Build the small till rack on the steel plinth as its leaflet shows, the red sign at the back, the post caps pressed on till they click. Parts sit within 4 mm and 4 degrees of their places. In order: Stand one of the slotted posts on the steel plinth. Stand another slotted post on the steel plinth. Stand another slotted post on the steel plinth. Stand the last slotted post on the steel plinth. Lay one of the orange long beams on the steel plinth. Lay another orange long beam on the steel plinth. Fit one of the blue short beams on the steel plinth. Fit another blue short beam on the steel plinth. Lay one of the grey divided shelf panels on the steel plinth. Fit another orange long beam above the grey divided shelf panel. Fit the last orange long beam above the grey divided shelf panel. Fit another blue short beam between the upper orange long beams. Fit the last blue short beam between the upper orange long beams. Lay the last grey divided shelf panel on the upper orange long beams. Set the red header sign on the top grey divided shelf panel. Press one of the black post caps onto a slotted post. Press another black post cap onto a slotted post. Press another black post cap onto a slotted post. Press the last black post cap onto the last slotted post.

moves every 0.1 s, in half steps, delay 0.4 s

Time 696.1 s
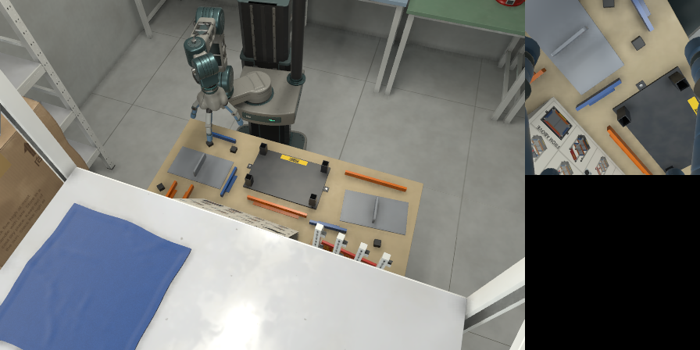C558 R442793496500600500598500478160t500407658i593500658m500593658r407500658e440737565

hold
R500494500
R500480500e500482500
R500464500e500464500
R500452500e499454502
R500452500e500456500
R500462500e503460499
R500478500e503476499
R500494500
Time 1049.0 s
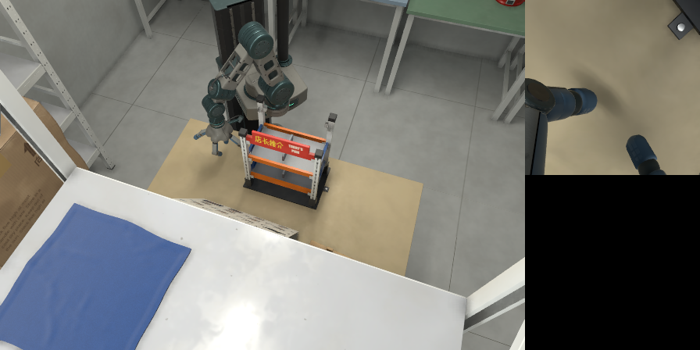C558 R441849501501600500464501407046t500468657i625500636m500532657r376500637e482729524

R509498497e512504503
R508500498e509502501
R507500497i503500497
R503500499i504500496
R496500502
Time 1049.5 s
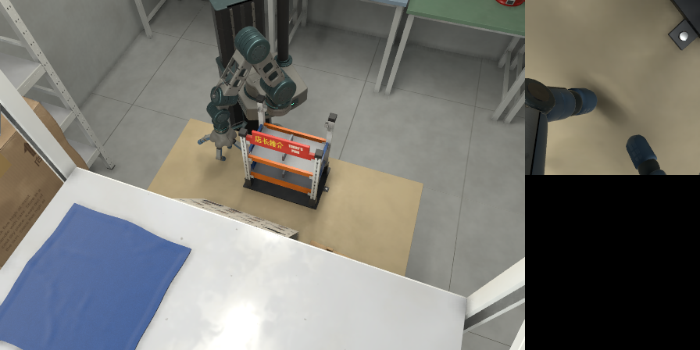C558 R444855500500600500464500407046t500468657i625500636m500532657r376500637e481731522

R489502505i504500496
R491500503
Ri503500498
Ri502500498
hold
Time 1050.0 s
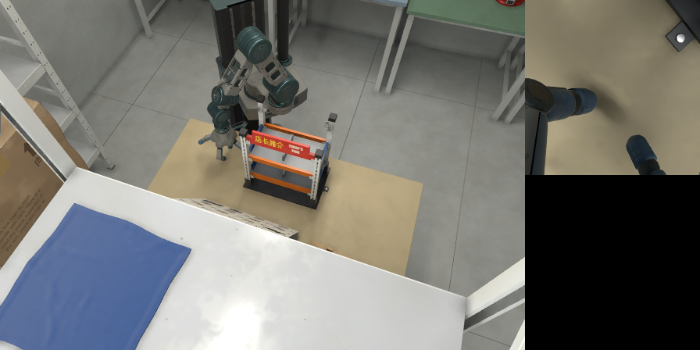C558 R445854500500600500464500407046t500468657i624500637m500532657r376500637e481731522

R497498501
R488490504
R477478513
R461462537
R451450564
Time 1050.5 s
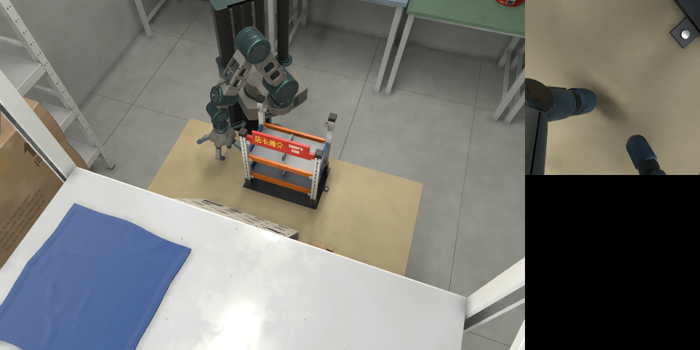C558 R444854501500600500464500407046t500468657i625500636m500532657r376500637e481731522

R452446583
R460450591
R468460577
R476474554
R487488527
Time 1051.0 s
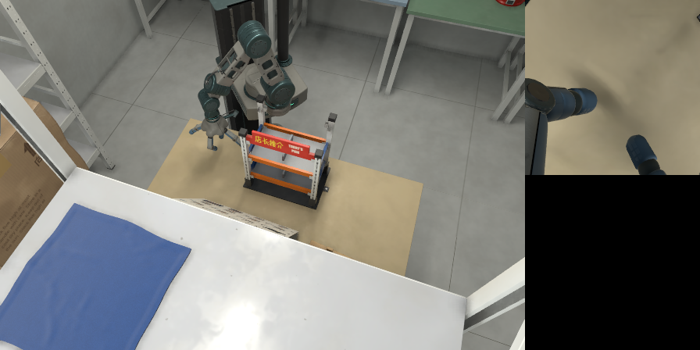C558 R435845511500600500465500407046t500468657i624500637m500532657r376500637e482729527

hold
hold
hold
hold
R502498497500516500500
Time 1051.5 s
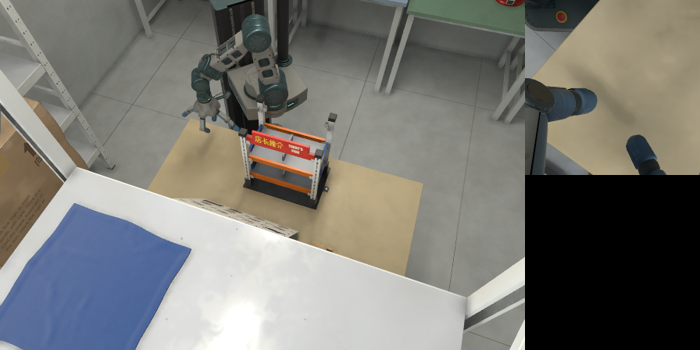C558 R428837526500600500465500407046t500468657i624500637m500532657r376500637e484727531

R505496492500532500500
R509492487500540500500
R510490481500546500500
R513490480500550500500
R513490480500550500500
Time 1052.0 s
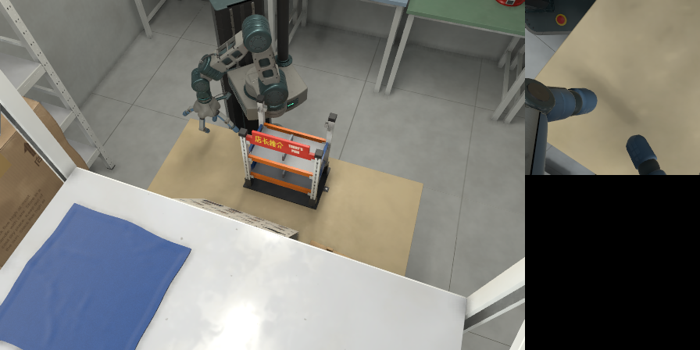C558 R428837525500600500457500410046t500468657i624500637m500532657r376500637e484727531

R512490482498548499500
R509490482498550499500
R508490484500550500500
R507492486500550500500
R506494487498552499500
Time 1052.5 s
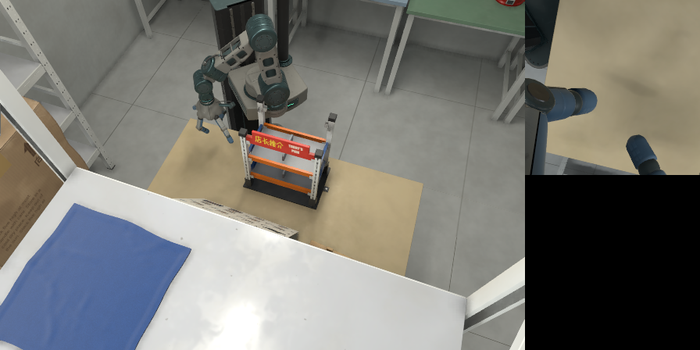C558 R432835520500600500422500437046t500468657i624500637m500532657r376500637e488726531

R506494487498552499500
R505494489500552500500
R507494490500552500500
R505494492500554500500
R505494492500554500500
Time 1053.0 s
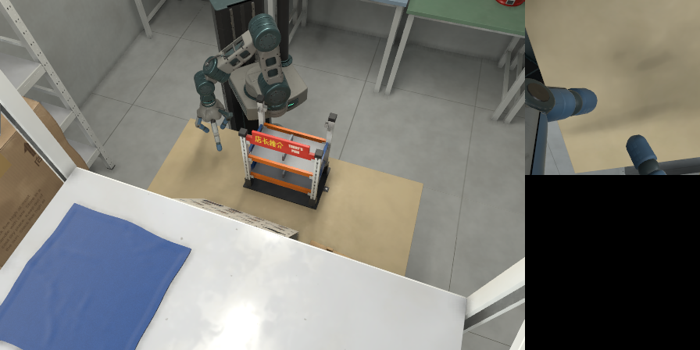C558 R434832516500600500402500481046t500468657i624500637m500532657r376500637e491726531

R504494491500554500500
R504494491500552500500
R504494491500552500500
R504494491498554499500
R505492492498554499500
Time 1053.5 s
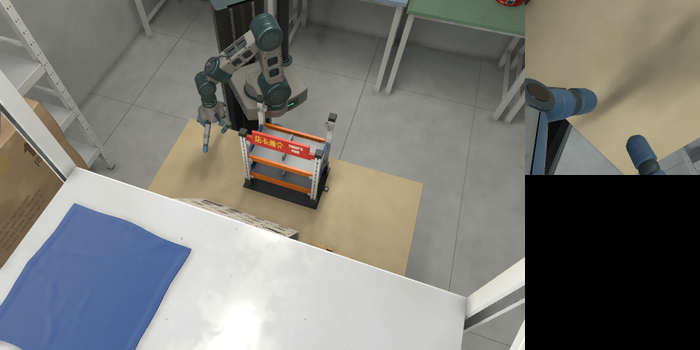C558 R435831513500600500405500531046t500468657i624500637m500532657r376500637e492726531

R505492492500552500500
R505492489500552500500
R506492487500552500500
R506492487500552500500
R508490488500552500500
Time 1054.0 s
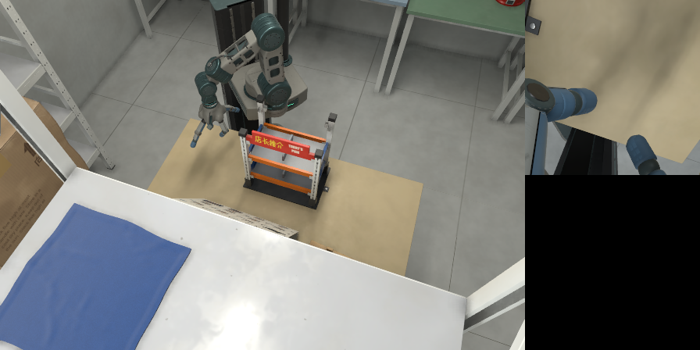C558 R436829511500600500432500573046t500468657i624500637m500532657r376500637e494725531

R507490486500552500500
R508490484500550500500
R511490483500550500500
R512488482500548500500
R512486482500548500500
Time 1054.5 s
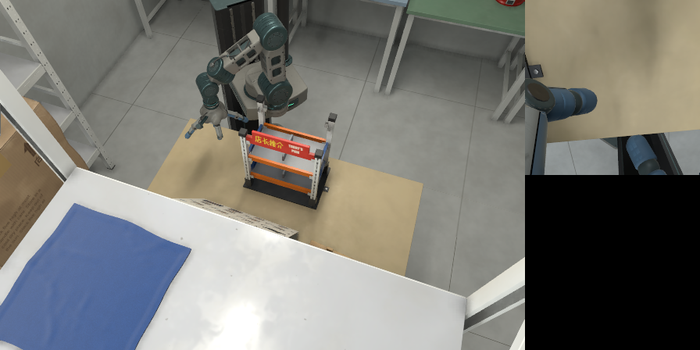C558 R438827508500600500475500597046t500468657i624500637m500532657r376500637e495725532

R511488483500546500500
R508492488500536500500
R504496493500524500500
R502498497498512499500
hold
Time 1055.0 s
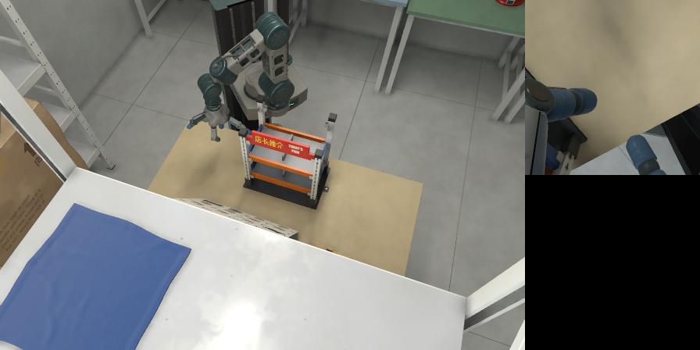C558 R441823503500600500521499598046t500468657i624500637m500532657r376500637e498725532

hold
R489480498
R479456496
R467432495
R459416492
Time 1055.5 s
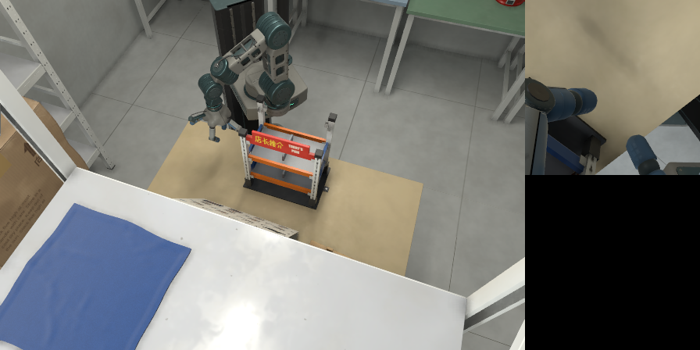C558 R442823501501600500536500593046t500468657i624500637m500532657r376500637e498725533

R455408492
R457412493
R466430494
R474452495
R488476497
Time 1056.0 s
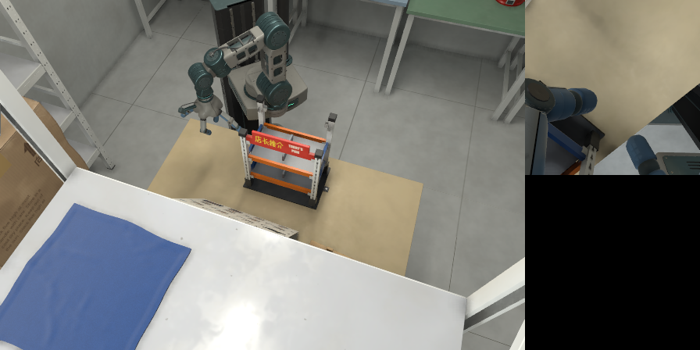C558 R435806500500600500536500593046t500468657i624500637m500532657r376500637e497725533

R497492498
hold
hold
hold
hold
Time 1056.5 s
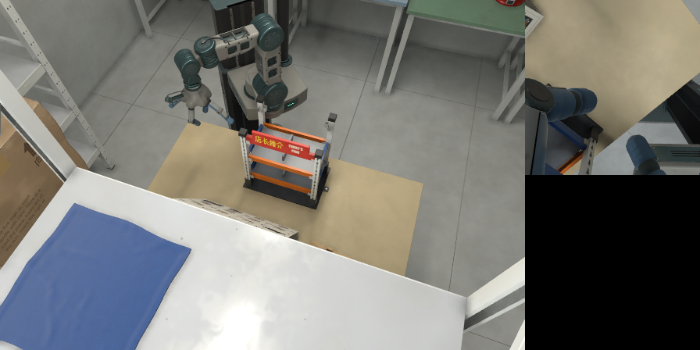C558 R428793499501600500536500593046t500468657i624500637m500532657r376500637e492725531

hold
hold
hold
hold
hold
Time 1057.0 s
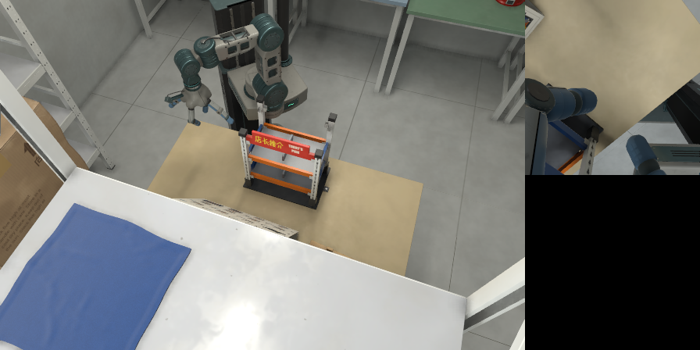C558 R428792499501600500536500593046t500468657i624500637m500532657r376500637e492725531

hold
hold
hold
hold
hold
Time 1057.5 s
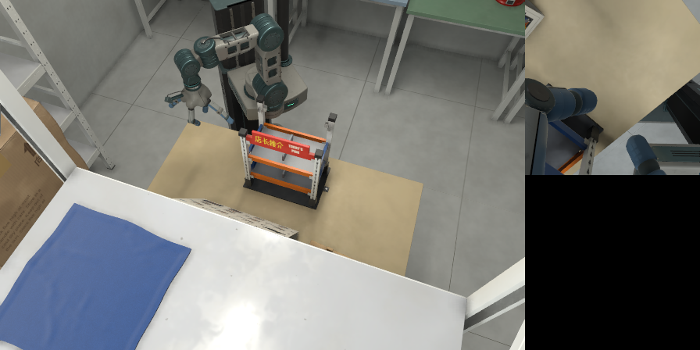C558 R428792499501600500536500593046t500468657i624500637m500532657r376500637e492725531

done
